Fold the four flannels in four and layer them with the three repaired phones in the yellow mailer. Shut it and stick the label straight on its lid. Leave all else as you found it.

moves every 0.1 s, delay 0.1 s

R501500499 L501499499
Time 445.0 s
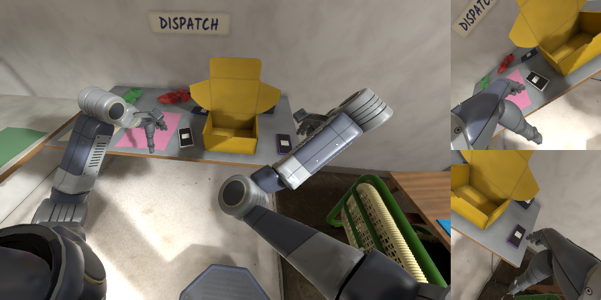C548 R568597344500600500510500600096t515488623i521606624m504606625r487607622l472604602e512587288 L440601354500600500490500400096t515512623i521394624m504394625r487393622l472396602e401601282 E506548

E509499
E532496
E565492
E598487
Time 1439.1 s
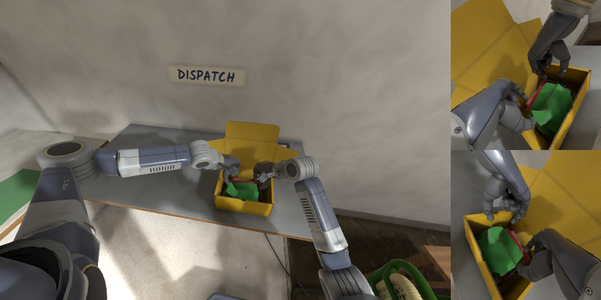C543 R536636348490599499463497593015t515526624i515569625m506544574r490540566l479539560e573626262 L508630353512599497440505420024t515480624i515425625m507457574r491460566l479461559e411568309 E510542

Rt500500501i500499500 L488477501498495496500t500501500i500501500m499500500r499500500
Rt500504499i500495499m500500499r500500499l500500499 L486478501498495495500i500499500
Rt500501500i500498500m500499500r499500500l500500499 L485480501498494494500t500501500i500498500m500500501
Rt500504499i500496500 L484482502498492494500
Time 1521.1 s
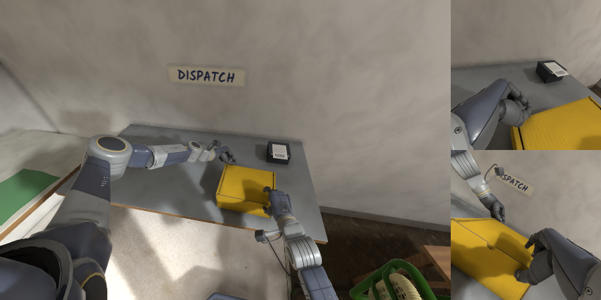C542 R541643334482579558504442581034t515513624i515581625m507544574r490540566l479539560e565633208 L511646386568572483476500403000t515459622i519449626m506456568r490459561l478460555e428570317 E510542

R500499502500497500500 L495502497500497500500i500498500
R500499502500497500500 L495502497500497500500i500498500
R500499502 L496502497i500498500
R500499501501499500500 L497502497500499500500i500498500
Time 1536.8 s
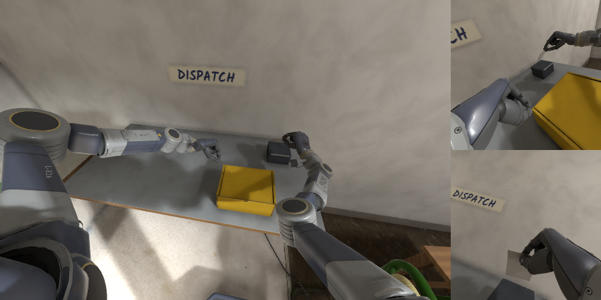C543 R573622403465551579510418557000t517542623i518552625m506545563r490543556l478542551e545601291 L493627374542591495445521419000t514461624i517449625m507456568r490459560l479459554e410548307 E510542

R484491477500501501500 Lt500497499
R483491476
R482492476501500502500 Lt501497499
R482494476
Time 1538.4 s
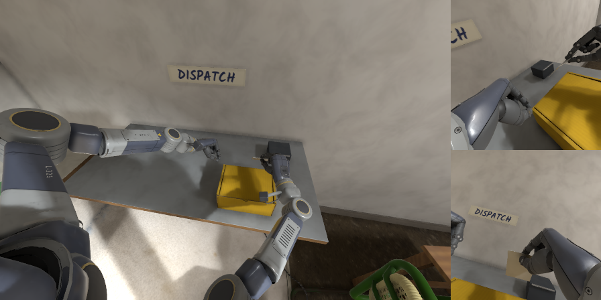C543 R538618362466548581519419555000t517542623i518552625m506545563r490543556l478542551e503611247 L493627374542591495445521419000t515461624i517449625m507456568r490459560l479459554e411548307 E510542

R480503481t502509497i501486494
R482504484500501501500
R485507487
R489508490
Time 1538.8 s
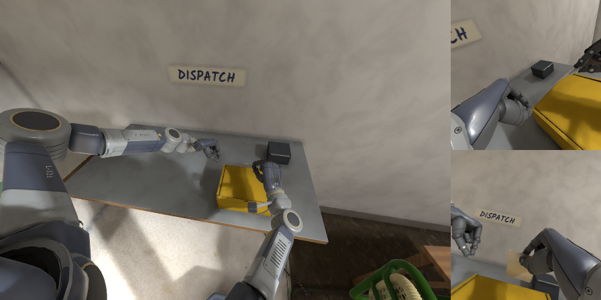C543 R529620355466547582521419555000t517542623i517552625m506545563r490543556l478542551e499609237 L493627374542591495445521419000t515461624i517449625m507456568r490459560l479459554e411548307 E510542

R492507493
R496504496 Lt500497499
hold
hold
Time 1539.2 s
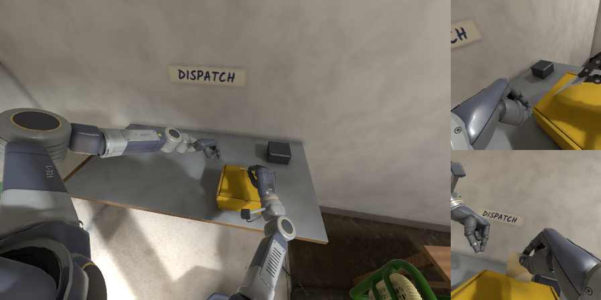C543 R526623353466547582521419555000t517541623i517552625m506545563r490543556l478542551e498609235 L493627374542591495445521419000t514461624i517449625m507456568r490459560l479459554e411548307 E510542

R500500500
R500501500500499499500
R500501500500499498500
R499502501500499498500
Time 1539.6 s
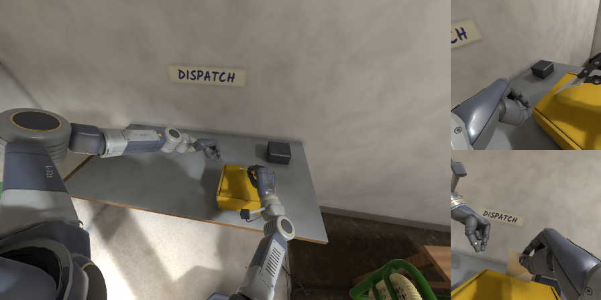C543 R526623353466547581519419555000t517541623i517552625m506545563r490543556l478542551e499609235 L493627374542591495445521419000t514461624i517449625m507456568r490459560l479459554e411548307 E510542

R499503500500499498500
R500504499500499498500
R500504498
R500504497 Lt501496499
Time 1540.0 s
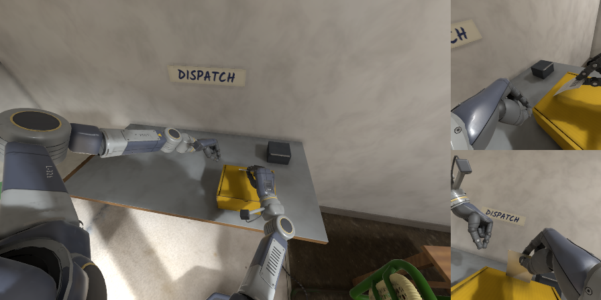C543 R525624354467548581516418556000t517541623i517552625m506545563r490543556l478542551e499610235 L493627374542591495445521419000t514461624i517449625m507456568r490459560l479459554e411548307 E510542

R500504496
R500504494
R499504493
R499504492
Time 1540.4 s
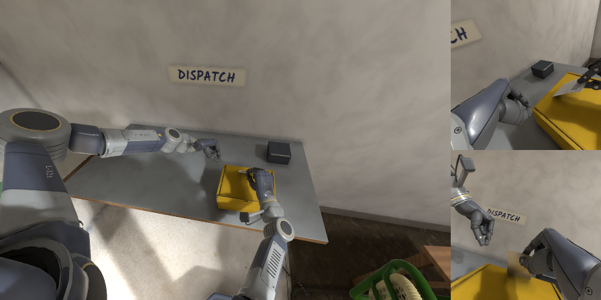C543 R525627352467548581516418556000t517541623i517552625m506545563r490543556l478542551e499610233 L493627374542591495445521419000t514460624i517449625m507456568r490459560l479459554e411548307 E510542

R500505493499500499500
R500505494
R500505495499500500500
R500505495498500501500
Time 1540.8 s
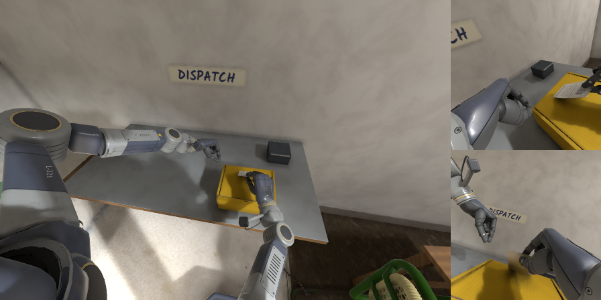C543 R524629349467550580515419556000t517541623i517552625m506545563r490543556l478542551e499610232 L493627374542591495445521419000t515460624i517449625m507456568r490459560l479459554e411548307 E510542

R500504495
R500504496
R500503497499499500500 Lt500497499
R501502497
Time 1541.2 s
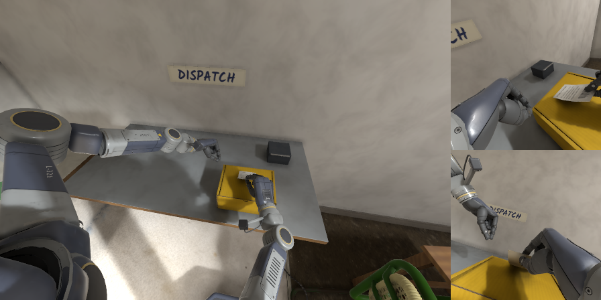C543 R524631348467551579516420558000t517541623i517552625m506545563r490543556l478542551e499610231 L493627374542591495445521419000t514460624i517449625m507456568r490459560l479459554e411548307 E510542

R501501498
Lt501497499
hold
hold
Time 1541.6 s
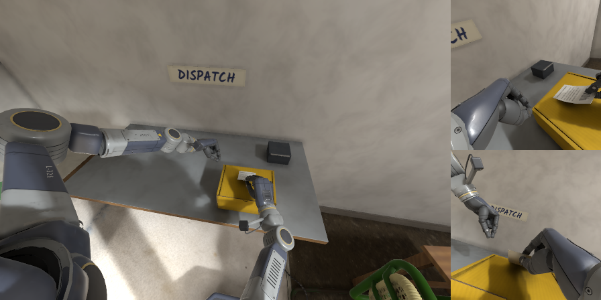C543 R524632348466552579515421559000t517541623i517552625m506545563r490543556l478542551e499610230 L493627374542591495445521419000t515461624i517449625m507456568r490459560l479459554e411548307 E510542

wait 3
Rt501510496
hold
hold
R501501498499500501500 L504499498
R501504497 L508500497
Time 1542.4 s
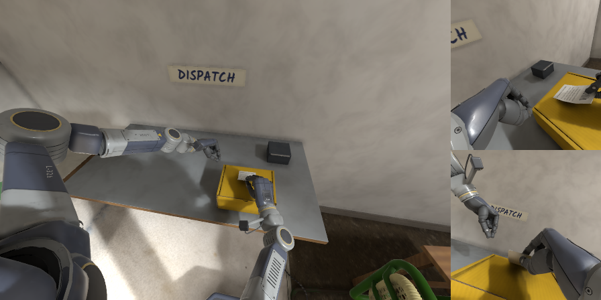C543 R524632348466552579515421559000t516542623i517552625m506545563r490543556l478542551e500610231 L493627374542591495445521419000t515461624i517449625m507456568r490459560l479459554e411548307 E510542

R501506496498500500500 L512501496499500501500
R500507496497500500500 L514502496499500502500
R501506496497501501500e497496502 L517503495499500502500
R501506497497500501500 L518503494499500502500
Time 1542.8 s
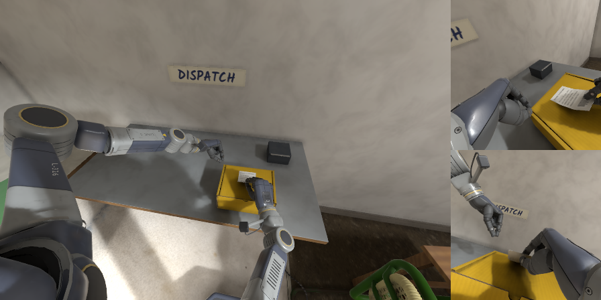C543 R524635347466554577516423562000t516542623i517552625m506545563r490543556l478542551e499610230 L498628373540591493445519419000t515461624i517449625m507456568r490459560l479459554e416546310 E510542

R500505498497500500500 L518504495499500502500
R500505498497500500500 L518504496499500502500
R500505498497500501500 L518505495499500502500
R501505498497500501500 L518505495499500502500
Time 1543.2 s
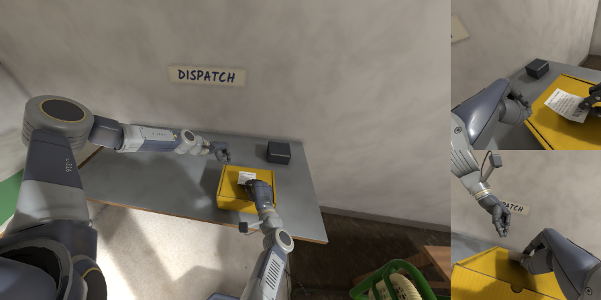C543 R524638346466558574517426565000t516542623i517552625m506545563r490543556l478542551e498609230 L506630372538592492444515419000t515461624i517449625m507456568r490459560l479459554e424543313 E510542

R501503498497500501500 L518506496499500502500
R500502499 L518506496499500502500
L517506496499499502500
L517507496499499502500
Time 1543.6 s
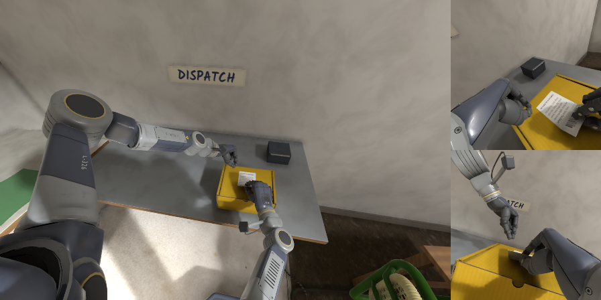C543 R524639346465560572518428568000t516542623i517552625m506545563r490543556l478542551e498609230 L512633370535593490444513418000t515461624i517449625m507456568r490459560l479459554e430542316 E510542

L517507496499500501500
L517508495
L517509496
L517509496
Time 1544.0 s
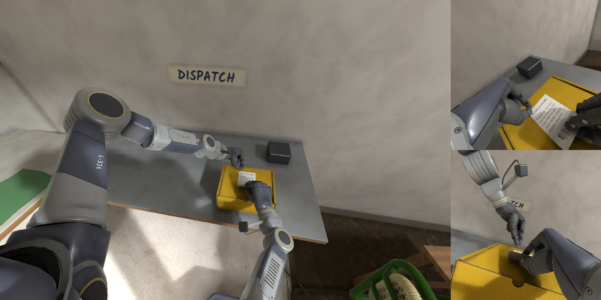C543 R524639346465560572518428568000t516542623i517552625m506545563r490543556l478542551e498609231 L519636369534593489444510418000t515461624i517449625m507456568r490459560l479459554e438543318 E510542

L513510496
L508510498
L504508498
L501507498
